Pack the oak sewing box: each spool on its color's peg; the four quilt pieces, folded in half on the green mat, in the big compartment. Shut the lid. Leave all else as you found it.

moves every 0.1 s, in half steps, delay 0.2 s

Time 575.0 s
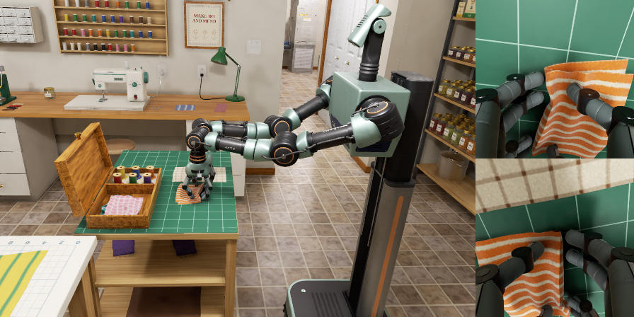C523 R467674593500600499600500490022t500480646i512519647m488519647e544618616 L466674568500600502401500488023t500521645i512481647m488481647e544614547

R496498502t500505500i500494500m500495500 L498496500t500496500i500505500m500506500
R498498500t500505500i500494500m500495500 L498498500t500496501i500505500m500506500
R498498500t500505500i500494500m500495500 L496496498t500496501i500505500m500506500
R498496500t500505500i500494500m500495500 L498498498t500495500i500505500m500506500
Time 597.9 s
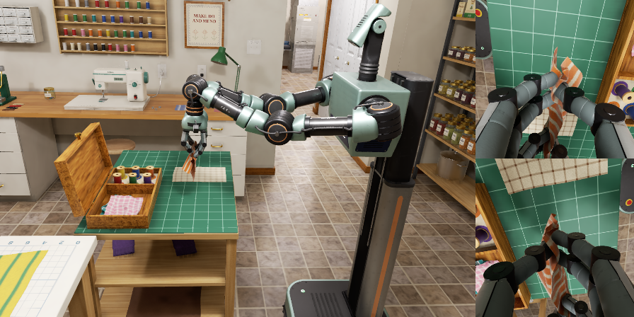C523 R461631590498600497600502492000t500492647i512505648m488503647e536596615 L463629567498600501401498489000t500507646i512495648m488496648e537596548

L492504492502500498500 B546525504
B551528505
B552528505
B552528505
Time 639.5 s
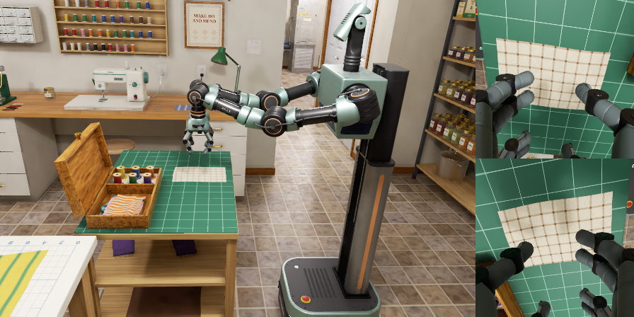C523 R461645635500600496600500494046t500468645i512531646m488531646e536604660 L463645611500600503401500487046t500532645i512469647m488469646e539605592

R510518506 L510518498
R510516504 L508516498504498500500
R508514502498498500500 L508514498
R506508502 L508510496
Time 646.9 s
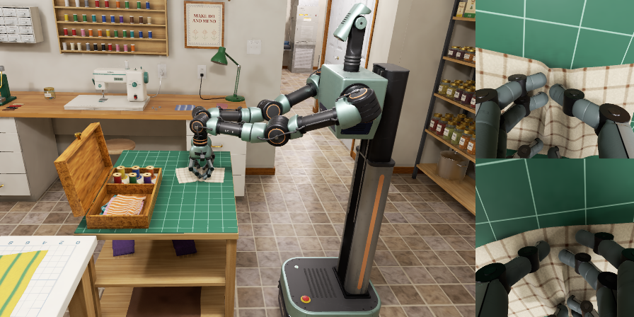C523 R464674637501600498600499497016t500487646i512530646m488511647e539614662 L465674612501600502401501486000t500503640i512484644m488486644e542614592

Rt500505500 Li500504499m500504499
Rt500505500 Lt500497499i500504499
Rt500506499 Lt500497500m500503500
Rt500506499 Li500503500
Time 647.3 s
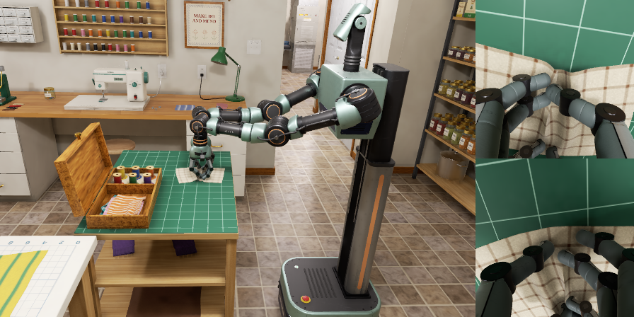C523 R463674637500600498600500497012t500491646i512530646m488510646e539614662 L465675612500600502401501486000t500499640i512488644m488490644e543614592

Rt500506499
Rt500505498i500496500m500496499 Lt500496499i500504500m500504499
Rt500508495i500492498m500492497 Li500504499m500505499
Rt500511494i500489498m500490496
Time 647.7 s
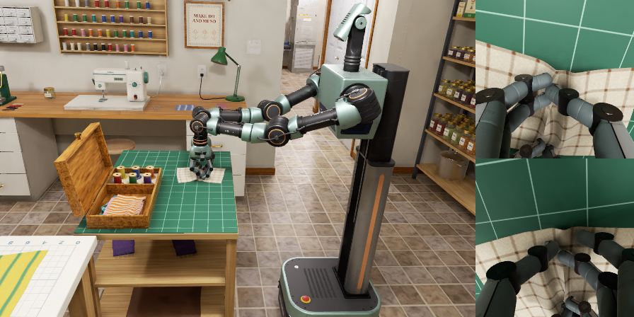C523 R463674637500600498600500497007t500496645i512530646m488510646e540614662 L465674612500600502401501486000t500499641i512489644m488490644e543614592

Lt500495498i500504499m500505498
Lm500506498
Ri500495499m500492497 Lt500495498i500504499
Rt500506497
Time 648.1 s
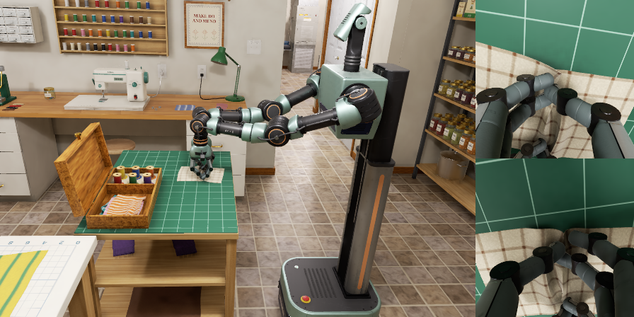C523 R464675637501600498600499497000t500503642i512521645m488506645e540614662 L465674612500600502401501486000t500497641i512491644m488491645e543614592

Rt500496503i500501502m500499501 Lt500495498
Ri500500502m500498501 Lm500506498
hold
Ri500497501m500496500 Lt500495497i500505498
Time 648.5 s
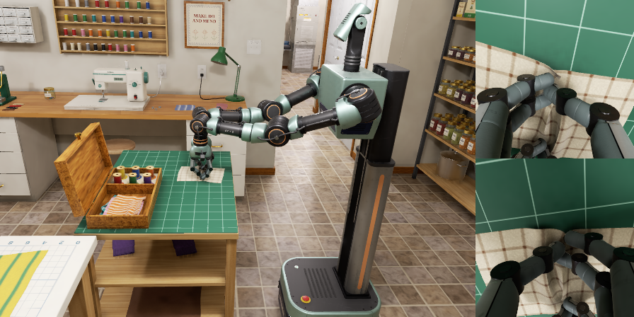C523 R464674637501600498600499497000t500501644i512519645m488507646e540614662 L465674612500600502401501486000t500497642i512491645m488491645e543614592

Rt500488501i500492501m500506500 Lt500495498
R504496502t500481501i500501501m500517500 L502494498t500507502i500495501m500496501
R502490502t500478500i500511500m500521499 L502486498t500526505i500480503m500481503
R502486500t500475500i500522499m500527500 L502482500t500544504i500473503m500473502
R504480500t500472500i500525499m500526500 L504480502i500470501m500470501
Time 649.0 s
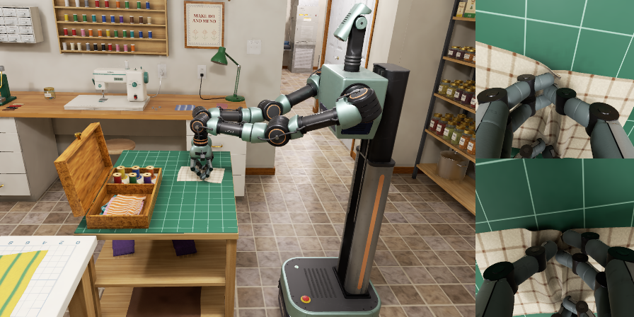C523 R464674637501600498600499497006t500490645i512516647m488511646e540614662 L465674612500600502401501486000t500498642i512491645m488491645e543614592

R506478500 L506480500t500526499m500479499
R504480500i500510500m500510500 L506480500
R504484500 L504486500
R504488500 L502488500
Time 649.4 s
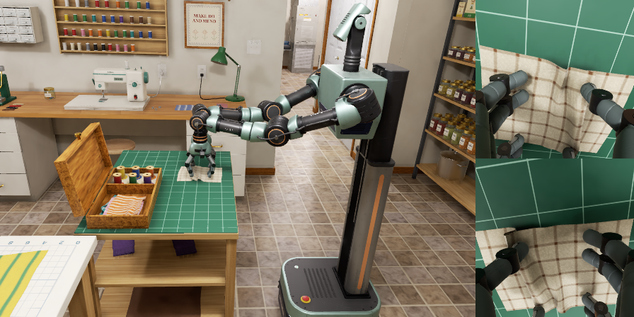C523 R464671637501600498600499497064t500460646i512540646m488540647e540615662 L465670612500600502401500486062t500540646i512460647m488461647e543614592

R504492500 L504490498
R504494500
hold
hold
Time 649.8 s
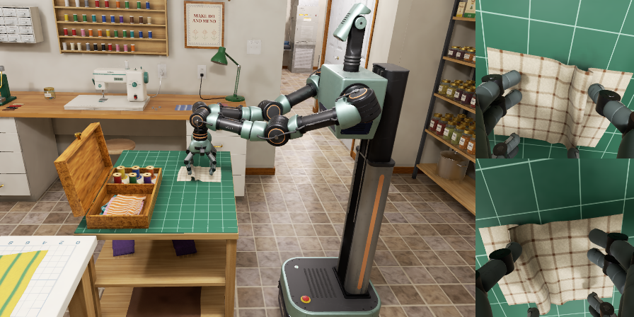C523 R464669637501600498600499497071t500455645i512544647m488544647e540614661 L465668612500600502401501486072t500545646i512456647m488456647e543614593

hold
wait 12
R502496500t500502500i500499500m500499500 L502496500t500498500i500501500m500501500
R500494500t500506500i500495500m500495500 L500494500t500494500i500505500m500505500
R496492500500500502500t500502500i500498500m500498500 L498494498500500502500t500498500i500502500m500502500
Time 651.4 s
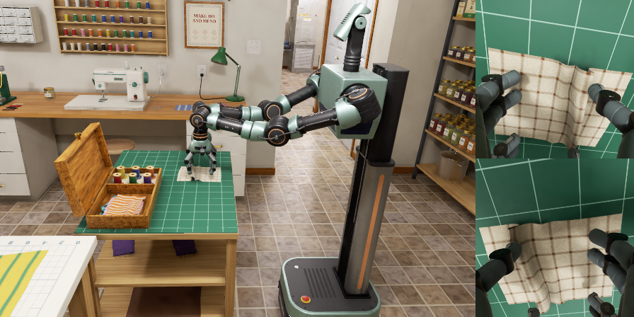C523 R464668637501600498600499497071t500455645i512544647m488544647e540614661 L465668612500600502401501486072t500545646i512456647m488456647e543614593

R494492500500500504500t500507500i500494500m500494500 L494494498500500504500t500493500i500506500m500506500
R492492500500500506500t500499500i500499500m500499500 L492494500500500506500t500501500i500501500m500501500
R492494500500500506500m500501500 L492494500500500506500t500501500i500499500
R490498500500500506500i500502500m500502500 L492498500500500504500i500498500m500498500
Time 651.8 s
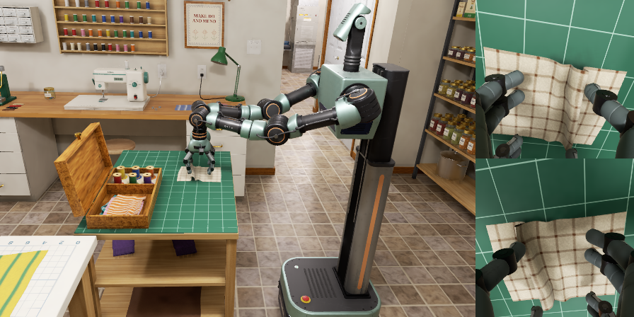C523 R462667637499600498600501497062t500461646i512540647m488540647e539613662 L463667611499600502401499486063t500540646i512460647m488460647e542613592

R490502500500500504500 L490502498500500504500
R490506500500500504500i500501500 L490506498500500504500m500499500
R494510500500500504500 L494510500500500504500
R498512502 L498512500
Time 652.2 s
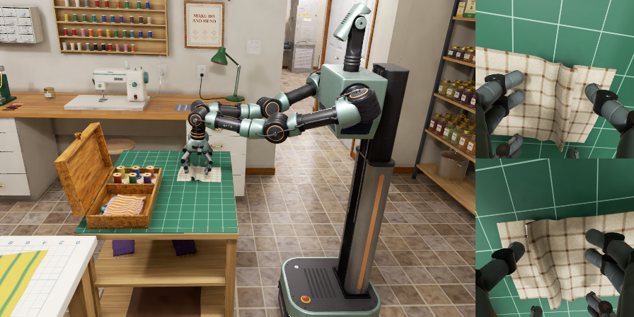C523 R459668637496600498600504497065t500458646i512541647m488541647e538611662 L460668611495600501401496486066t500542646i512459647m488459647e541611592

R502512502 L502512500
R504512502 L504512500
R506512500 L506510498498500500500
R506506500502500500500 L506506498
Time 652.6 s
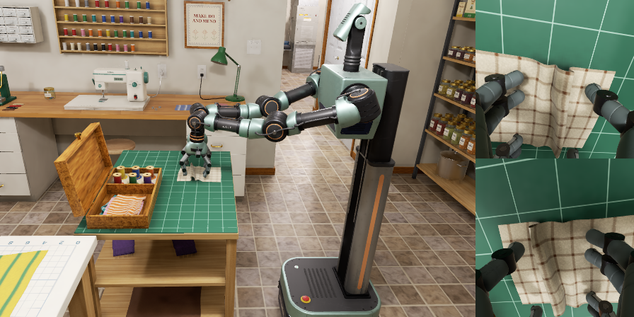C523 R457671637494600498600506497065t500458646i512541647m488541647e537609662 L459671611494600501401495486066t500542646i512459647m488459647e540609592

R508504500 L506502500
L506500500
R506498502
hold
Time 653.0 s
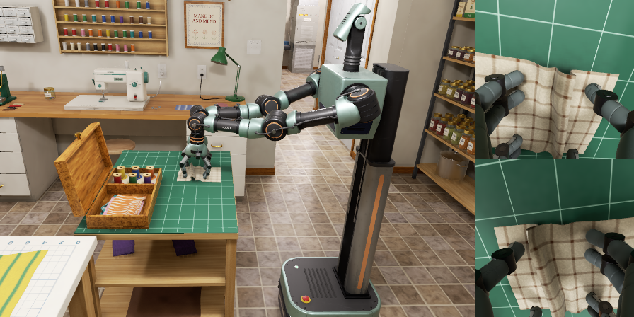C523 R458673637494600499600505497065t500458646i512541647m488541647e537609662 L459673611494600500401495486066t500542646i512459647m488459647e540608592

hold
hold
hold
L508496498
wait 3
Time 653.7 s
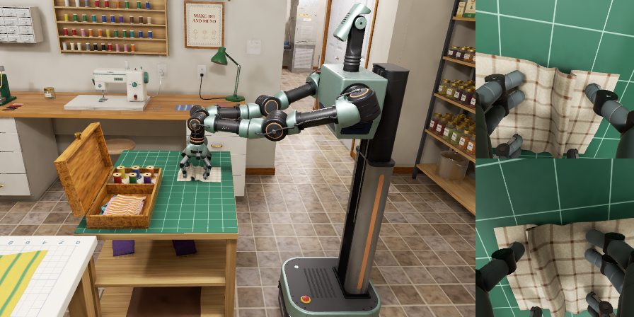C523 R458673637494600499600506497065t500458646i512541647m488541647e537609662 L459673611494600500401495486066t500542646i512459647m488459647e540609592

hold
L506498500
R506500500 L506500498
R506502500 L506502498
hold
R504500502 L504500500
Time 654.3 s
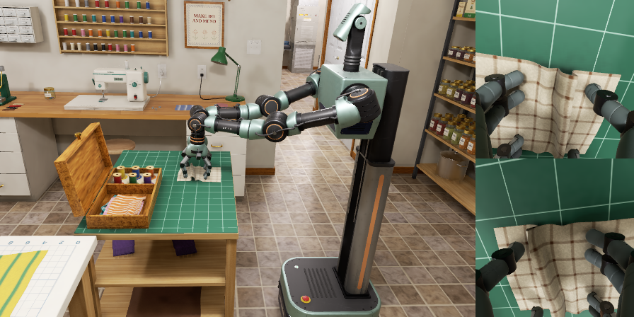C523 R458673637494600499600506497065t500458646i512541647m488541647e537609662 L459673611494600500401495486066t500542646i512459647m488459647e540610592

R504500502
R506500502 L506500500
hold
hold
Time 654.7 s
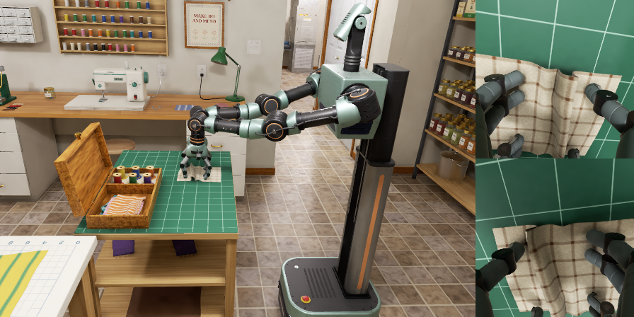C523 R458673637494600499600506497066t500458646i512541647m488541647e537607662 L459673611495600500401495486066t500542646i512459647m488459647e540609592

hold
R506500502t500508500i500492500m500492500 L506500498t500492500i500508500m500508500
R508500502t500512500i500488500m500488500 L508500498t500488500i500512500m500512500
R510500502t500512500i500488500m500488500 L508500500t500488500i500512500m500512500
Rt500511500i500488500m500489500 L508500500t500489500i500512500m500511500
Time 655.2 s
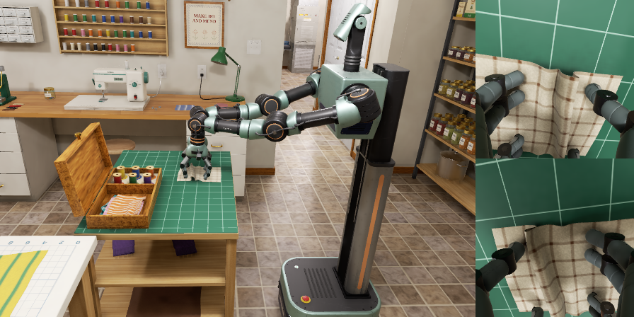C523 R458674637495600499600505497063t500460646i512540646m488540647e537608662 L460673611495600500401495486063t500541646i512460647m488460647e540610592

R506500500t500505500i500495500m500495500 Lt500494500i500505500m500505500
R506500500t500504500i500495500m500495500 L506500498t500496500i500505500m500505500
R508500500t500501500i500499500m500499500 L506500498i500501500m500501500
R508500500t500506498i500495499m500496499 L508500498t500494498i500505499m500504499
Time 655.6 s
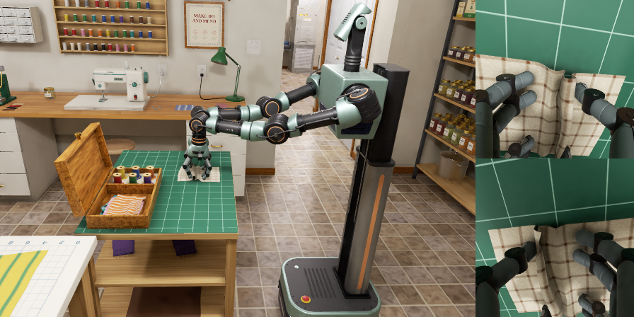C523 R459674637495600499600505497037t500473646i512529647m488526647e538611662 L461673611495600500401495486038t500527646i512471647m488474647e542612592

R508500500t500511497i500492498m500492498 L508500498t500489497i500509498m500508498
R508500502t500512497i500491498m500491498 L508500500t500489497i500509498m500508498
R508500500t500507498m500494499 L506500500t500494498
R508498500t500492502i500502501m500505501 L508498500t500508502i500498501m500495501
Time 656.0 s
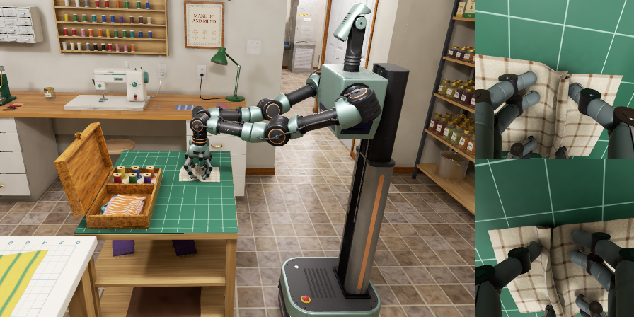C523 R460674637494600499600505497027t500479644i512525646m488522646e539613662 L462674611495600501401495486028t500521644i512474646m488478646e543614592

Ri500504502m500507502 Lt500510503m500494502
Li500496502
R506498500t500496501i500504502m500505501 Li500497502m500497501
Ri500504501m500504501 Li500497501m500497501
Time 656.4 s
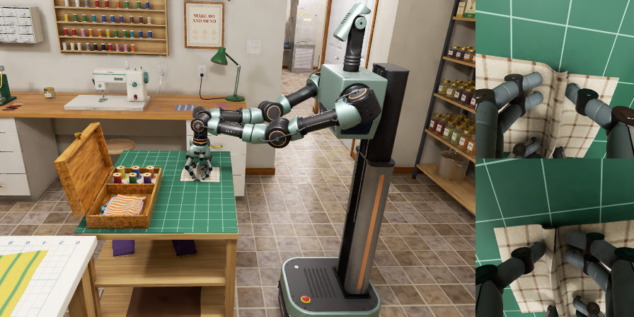C523 R460674637494600499600506497025t500479644i512521645m488520646e540615661 L462674611494600500401494486026t500521645i512479645m488479646e544616593

Ri500504501m500504501
R504498500t500502500i500500501m500500501 L504498500t500497500i500501501m500501501
R502496500t500505500i500497500m500496500 L502496500t500494500i500504500m500505500
R500494500i500496500m500495500 L500494500
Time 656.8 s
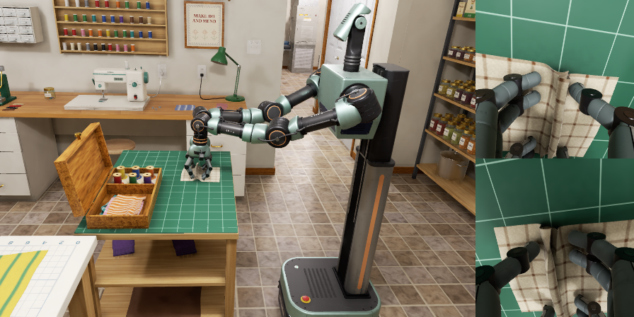C523 R460674637494600499600506497031t500475645i512522646m488523646e540615661 L462674611494600500401494486030t500524646i512478646m488477647e543616593

R498494502t500505500i500495500m500495500 L498494498t500494500i500505500m500506500
R498494502t500505500i500495500m500495500 L498494498t500494500i500505500m500505500
R500496500t500505500i500496500m500495500 L498496498t500494500i500505500m500505500
R500496500t500505500i500495500m500495500 L498496498t500494500i500505500m500506500
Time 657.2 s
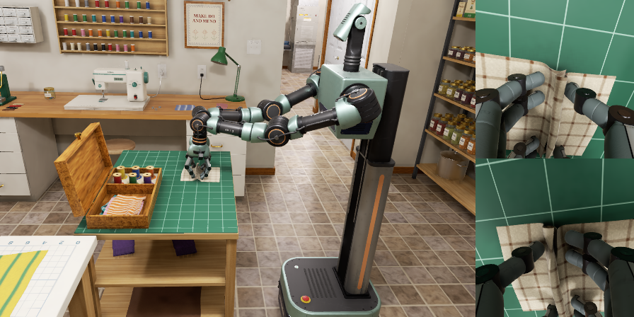C523 R460674637495600499600505497020t500481645i512518646m488518647e540614662 L461673611495600500401495486018t500518646i512482647m488482647e543614593

R500498500t500505500i500495500m500495500 L498496498t500494500i500505500m500506500
R498496502t500505500i500495500m500495500 L500498500t500494500i500505500m500506500
R500496502t500505500i500495500m500495500 L500498500t500494500i500505500m500506500
R500496502t500505500i500495500m500495500 L500496500t500494500i500505500m500506500
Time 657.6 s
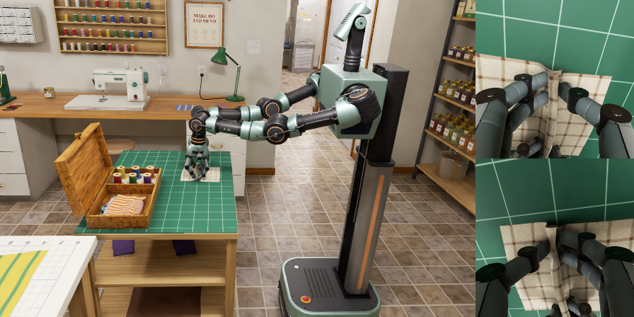C523 R459673637494600499600506497009t500487645i512513647m488513647e538612662 L460673611495600500401495486005t500510646i512488647m488489647e541612592

Rt500505500i500495500m500495500 Lt500494500i500506500m500506500
Rt500505500i500495500m500495500 Lt500494499i500506499m500508499
Rt500505500i500495500m500494500 Lt500498498i500508499
Rt500506500i500494500m500493500 Li500509499m500505498
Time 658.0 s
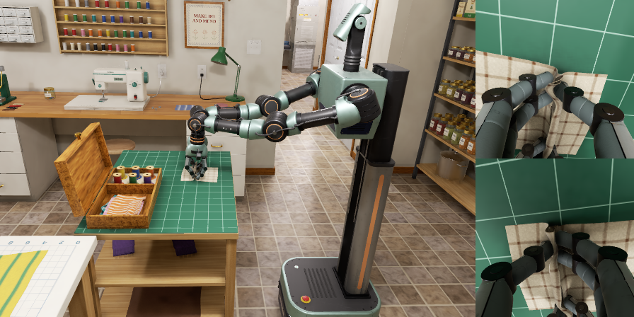C523 R458673637494600499600506497000t500492646i512507647m488508647e537609662 L459673611494600500401495486000t500507647i512491648m488492649e540610592

Rt500502499i500495499m500495499 L504500498t500495498i500506499m500506498
Rt500508496i500493497m500492496 Lt500489496i500505496m500508496
Rt500514493i500489495m500488494 Lt500484494i500509495m500512495
Rt500518492i500486494m500486493 Lt500481491i500512493m500515493
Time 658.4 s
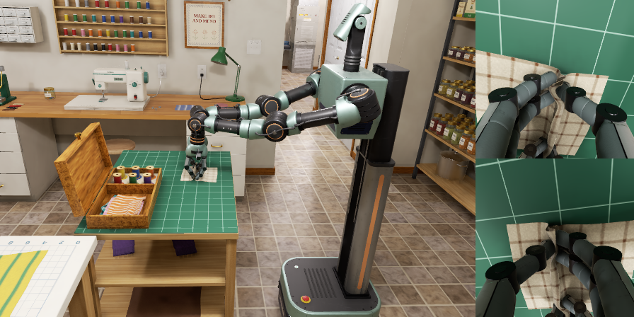C523 R458673637494600499600506497000t500492647i512506648m488506649e537609662 L459673611494600500401495486000t500509647i512494649m488494648e540609592

hold
Ri500487494
L506498498
hold
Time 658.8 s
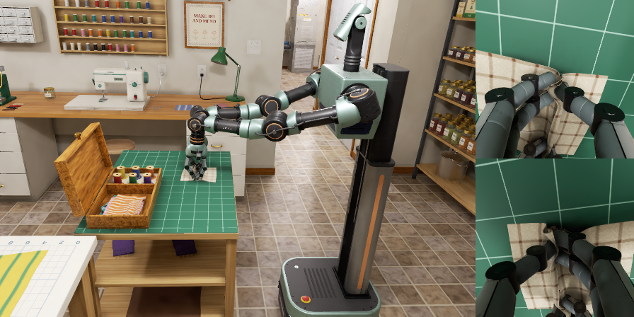C523 R458673637494600499600506497000t500494647i512505648m488506648e537609662 L459673611494600501401495486000t500508647i512493648m488493649e540609592

hold
R506496500 L504496498
R506492500 L504492500
R504488500498500502500 L504488500502500502500
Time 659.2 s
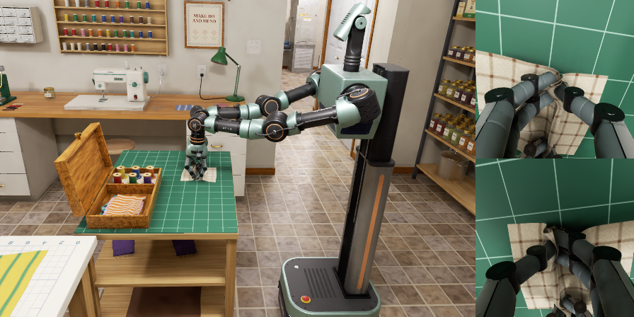C523 R458673637494600499600506497000t500494647i512505648m488506648e537609662 L459673611494600501401495486000t500508647i512493648m488493649e540609592

R504484498 L506484502
R506482498 L506482502
R506478498 L506478502
R506478500 L506478500
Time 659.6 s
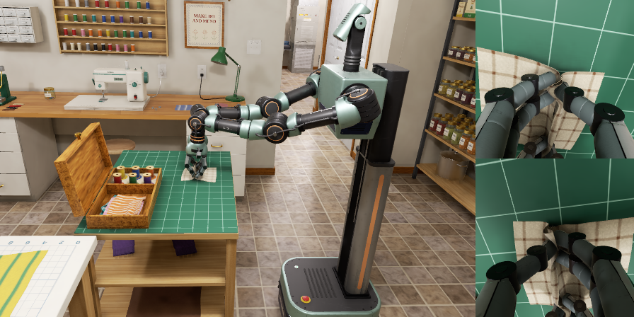C523 R458671636494600498600506497000t500494647i512505648m488506648e538610662 L459671612494600501401494486000t500507647i512493647m488493648e541611592

R504480500 L506480500
R504480500498500500500 L504480500
R504478500 L504480500502500502500
R506480502 L504478498
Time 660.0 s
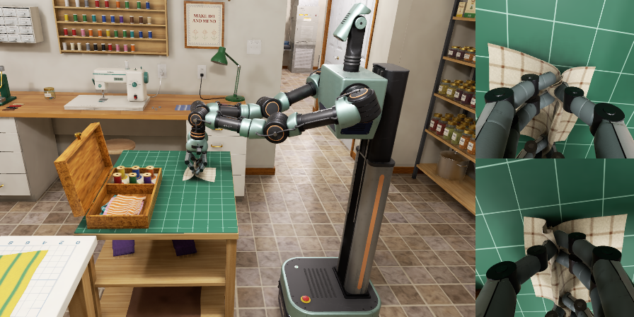C523 R458667636494600498600506497000t500494647i512505648m488506648e538611661 L459667612494600501401494486000t500507647i512493647m488493648e541611592

R506480502 L506482498
R504482502 L504482498
R502484502 L504484498
R504490502 L502488498
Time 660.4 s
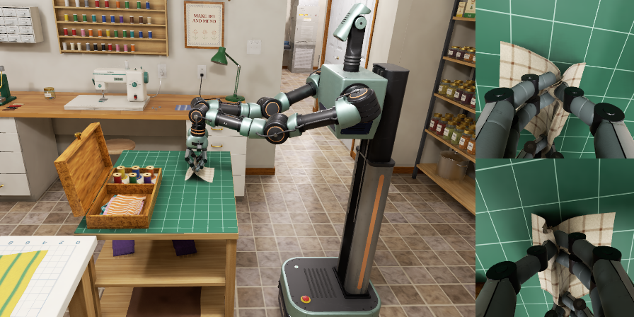C523 R458663636494600497600506497000t500494647i512505648m488506648e538611661 L460663612493600502401493486000t500507647i512493647m488493648e542612593

R504494502500500502500
L504496498
hold
hold
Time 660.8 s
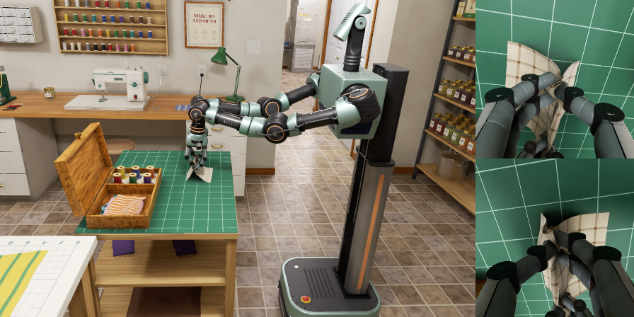C523 R458662636493600497600507497000t500494647i512505648m488506648e538611661 L459662612493600502401493486000t500507647i512493647m488493648e541611593

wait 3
L502498498
hold
hold
L504498500
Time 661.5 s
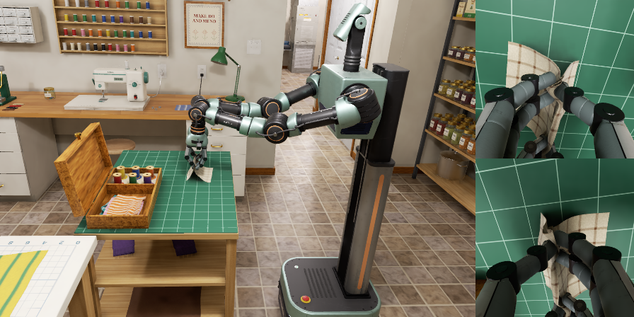C523 R458662636493600497600507497000t500494647i512505648m488506648e538611661 L459662612493600502401493486000t500507647i512493647m488493648e541611592

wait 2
R506494500 L504494500
R506490500 L504490500
R506484500 L504484498500500502500
R504478500500500502500 L506480498
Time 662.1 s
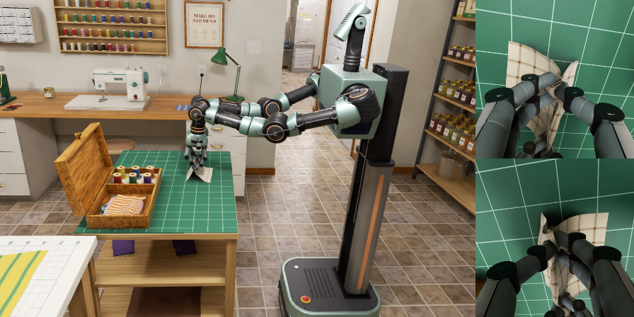C523 R458661636493600497600507497000t500494647i512505648m488506648e538611661 L459661612493600502401493486000t500507647i512493647m488493648e541611592

R504474500498500504500 L506476500500500502500
R504472500 L504470500500500504500
R502470500500500502500 L500470500
R498470500500500504500 L498472500500500504500
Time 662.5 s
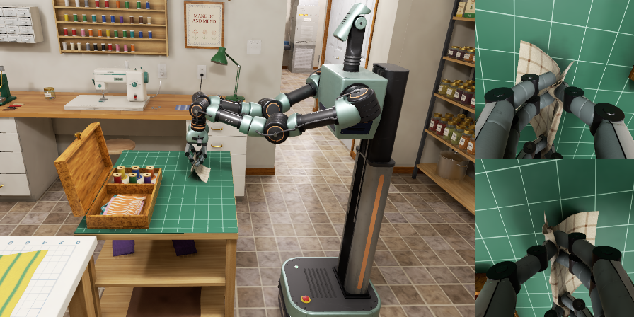C523 R458657636491600496600508497000t500494647i512505648m488506648e539612661 L459657612491600502401492486000t500507647i512493647m488493648e542612593

R494472500498500506500 L496472500502500506500
R492472500498500508500 L494472500502500508500
R490474500496498510500 L490474498504500510500
R488476500496498512500 L486476497504500512500
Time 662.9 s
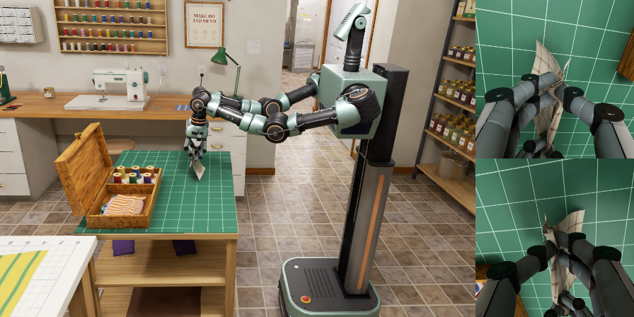C523 R457651636488599496599511497000t500494647i512505648m488506648e539611661 L458651612488599503402488486000t500507647i512493647m488493648e542611593

R482478501496500512500 L482478497504500512500
R480482501496500512500 L480480499504502512500
R480486501495500514500 L480484497503502514500
R480490499495498514500 L480490497503500514500
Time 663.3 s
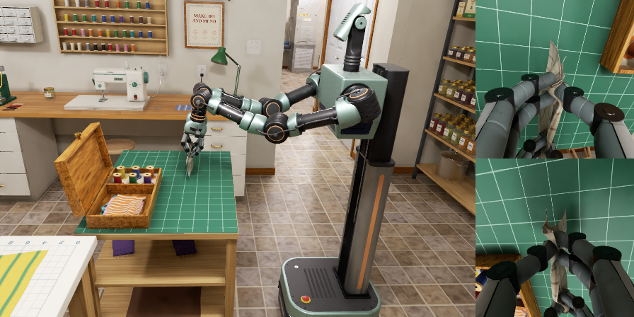C523 R453647636481598492598519497000t500495646i512505648m488506648e539611661 L454647612480598505403481486000t500507647i512493647m488493648e542612593

R480494499495498514500 L480494497501500516500
R480496499495500516500 L480496499501502516500
R480500499495500518500 L480502499501502516500
R480502499497498518500 L480504497503500516500
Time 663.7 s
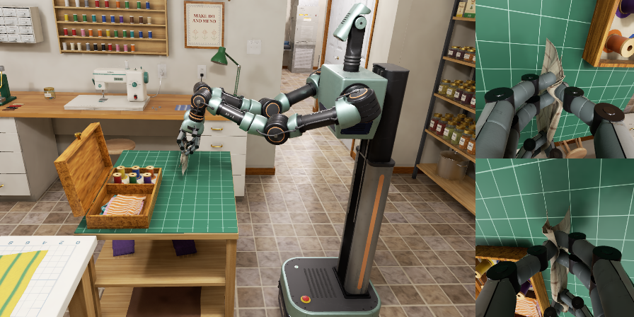C523 R447645636471595489596529497000t500495646i512505648m488506648e539612662 L449645611469595507406470486000t500507647i512493647m488493648e542612592

R482504499497498516500 L482504497501500516500
R486502499498500512500 L486502499501502514500
R492502502498500508500 L492502500502502510500
R496500502498500506500 L496500500502500506500
